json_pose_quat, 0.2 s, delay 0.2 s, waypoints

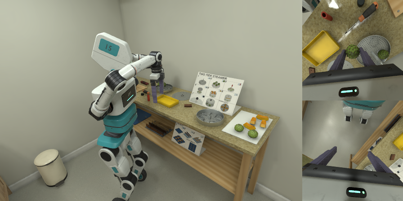R 372 -20 318, 0 0 -100, 0 100 0, 128. L 165 652 132, 1 -1 -100, -52 85 -1, 56. Base. Camera 706 -966 800, -34 83 -45, 94 34 -9
{"right": {"position": [0.372, -0.020, 0.318], "rotation": [0.000, 0.000, 1.000, 0.001], "gripper": 0.128}, "left": {"position": [0.165, 0.652, 0.132], "rotation": [0.003, -0.270, 0.963, -0.005], "gripper": 0.056}, "base": [0.000, 0.000, 0.000]}

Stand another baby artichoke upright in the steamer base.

{"right": {"rotation": [0.000, 0.000, 1.000, 0.000]}, "left": {"position": [0.113, 0.744, 0.126], "rotation": [0.004, -0.285, 0.959, 0.001], "gripper": 0.046}, "base": [0.001, 0.000, 0.000]}
